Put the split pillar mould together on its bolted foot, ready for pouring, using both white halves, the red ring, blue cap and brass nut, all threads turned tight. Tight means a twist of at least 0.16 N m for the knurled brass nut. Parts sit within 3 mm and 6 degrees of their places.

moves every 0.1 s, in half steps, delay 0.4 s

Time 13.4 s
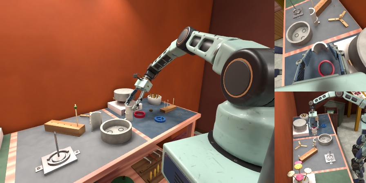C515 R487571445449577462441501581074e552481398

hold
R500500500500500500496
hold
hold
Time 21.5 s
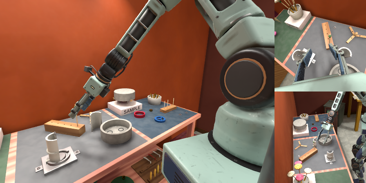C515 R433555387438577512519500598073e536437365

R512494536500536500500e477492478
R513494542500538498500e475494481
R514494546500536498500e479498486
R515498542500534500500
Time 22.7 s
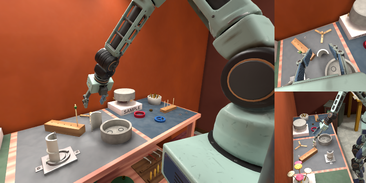C515 R441556411461577550579500562073e525437360

R500512500500500498500
R500526500
R500540500
R500544500
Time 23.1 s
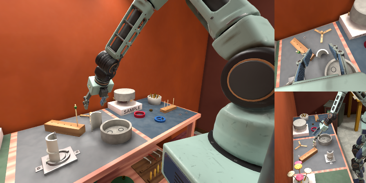C515 R441557411461577550579500562073e525437361

R500536500
R500524500
hold
hold
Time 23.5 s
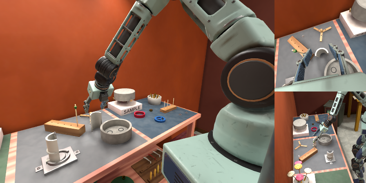C515 R441563411462578550579499562073e523440364

R500500498
R500500498498500500480
hold
R500500502500500500500
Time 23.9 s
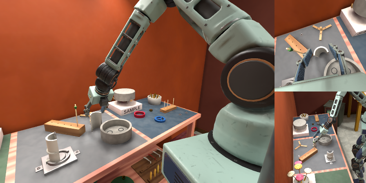C515 R441567411461578550579499562073e522444367

hold
hold
hold
R500500500500500500494
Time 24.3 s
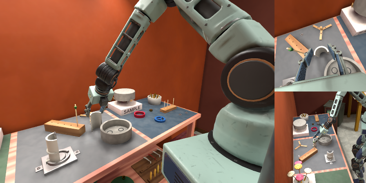C515 R441567411461578549579500562059e522444367

hold
hold
hold
hold
R500482500
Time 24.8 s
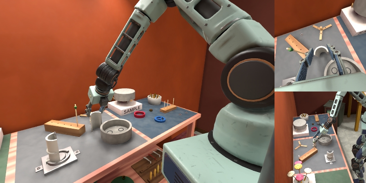C515 R441567411461578549579500562057e522444367

R500460500
R499434496500502500500e516458458
R496422491500508500500e515454448
R494432483500520500500
R492452473500530500500
R491468465500536500500
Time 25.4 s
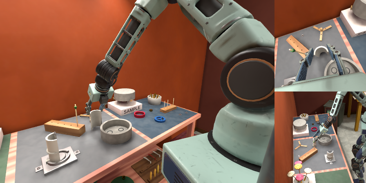C515 R441563411461578549579500562057e523441364

R489478459500538500500
R489488457500536498500
R489496459502536498500
R489498457502536500500
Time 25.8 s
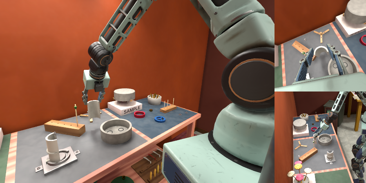C515 R440549408468578554586500550057e524434354

R488500453500536500500
R488500453500536500500
R488500453500536500500
R488500453500536500500
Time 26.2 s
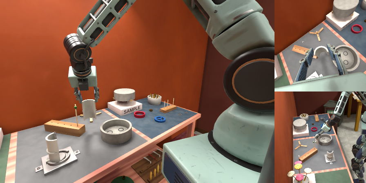C515 R438546399485578561597499524057e515435350

R488500453500536500500
R486502454500536500500
R486500452500536500500
R488500453500536500500
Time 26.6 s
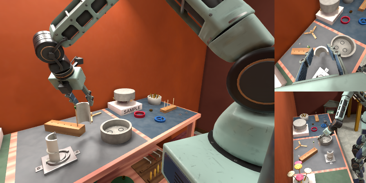C515 R436546389503578563600499496057e505440347

R488502455500536500500
R489506459502536500500
R490508461502536500500
R489516459500536500500
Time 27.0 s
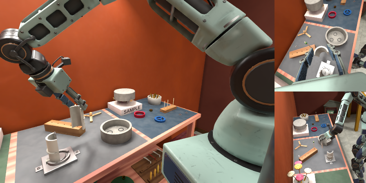C515 R433546378520578560595499469057e494448344

R489526457500534500500
R488536464502530500500
R487542470502526500500
R485542477500516500500
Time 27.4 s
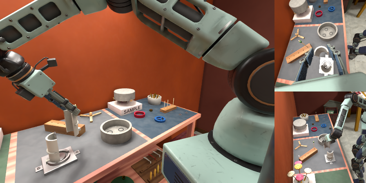C515 R430547369536577552582499443057e485457340

R484538483
R490522492
hold
hold
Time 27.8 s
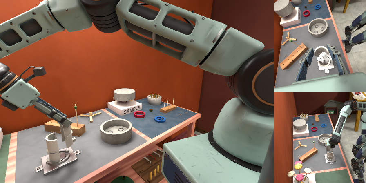C515 R428554361548577543567500426057e476470337

hold
R500500498
hold
hold
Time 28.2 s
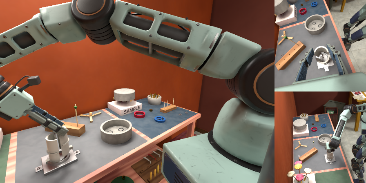C515 R426559359549577541565500424057e474476335

hold
R493506497502500502500
R490510492
R492514493
R498512498
R500512500
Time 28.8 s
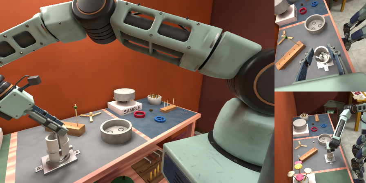C515 R426559359549577541565500424057e474475335

R500512500
R500512500
R500510500
R500506500
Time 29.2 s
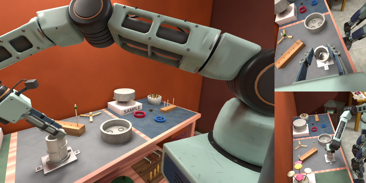C515 R424562358548577542565501424057e473478334

hold
hold
R500500500500500500516
R500498500
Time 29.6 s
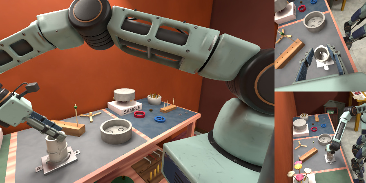C515 R424564358548577542565501424057e472479334

hold
hold
hold
hold
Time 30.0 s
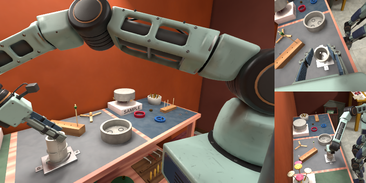C515 R424564358548577542565501424064e472479334

hold
R512500516500496500500
R528502535500492500500
R545504558500490500500
R556504572500486500500
R562506581498482500500
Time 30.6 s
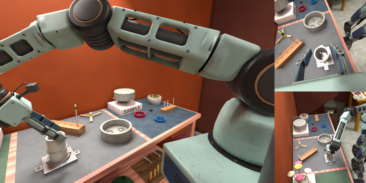C515 R424564358548577542565501424073e472479334

R567506584500478500500
R567506586500478500500
R565504586500478500500
R566504588500478500500e553454528
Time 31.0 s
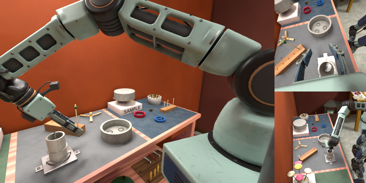C515 R435565371544577547573501431074e479470342

R565506584500480500500
R567506584500480500500
R567506584500480498516
R567504586502480500500
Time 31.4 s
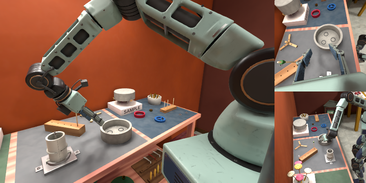C515 R449567390535577553583501445073e491458352

R565504584502480500500
R565506582500480500500
R565506586500480500500
R567504586502478500500
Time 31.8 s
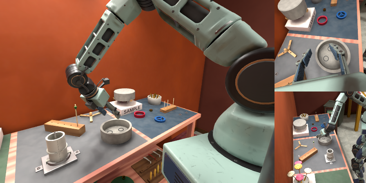C515 R464568409526577558591500459080e503450358

R567504586502478500500
R567506584500478500500
R565506584500480500500
R565510582502480500500
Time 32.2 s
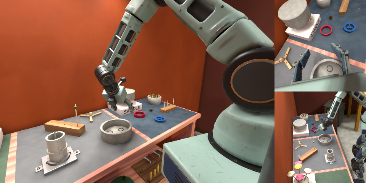C515 R479569427517577562596500474090e514445363

R557516574502480500500
R539526549500488500500
R520532524500496500500e517524531
R504524509
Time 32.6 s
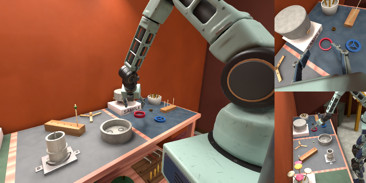C515 R493571446507577564599500490090e524444368

R500508502
hold
hold
hold
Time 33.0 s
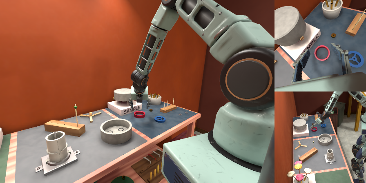C515 R501577455502577564600500497090e530448375

R500514498
R500528498
R500538500
R500542500
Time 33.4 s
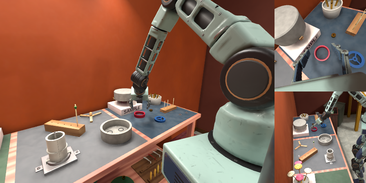C515 R501577455502576564600500497089e531449376

R500536498
R498524500
R500510500
hold
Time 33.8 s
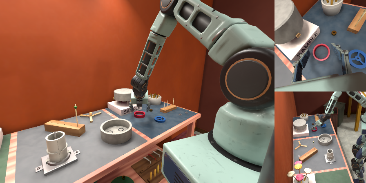C515 R501583455502576564600500497090e530452379

R500500500
R498500500500500500475
R500500500
hold
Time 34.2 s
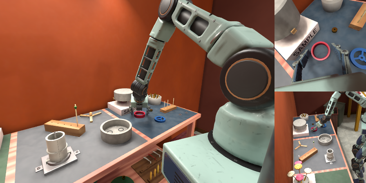C515 R501588455502576564600500497090e529457382

hold
hold
hold
hold
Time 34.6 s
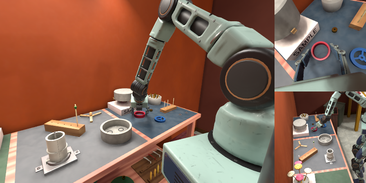C515 R501588455502576565600500497075e529457382

hold
R498480498
R494458493
R480438474500492500500
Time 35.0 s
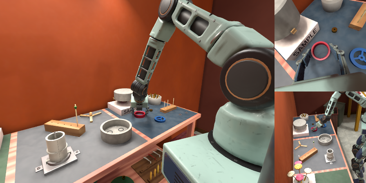C515 R501588455502576564600500497074e529457382

R463432453500486500500
R449440435500484500500
R439456423500484498500e492458453
R435470418500482498500
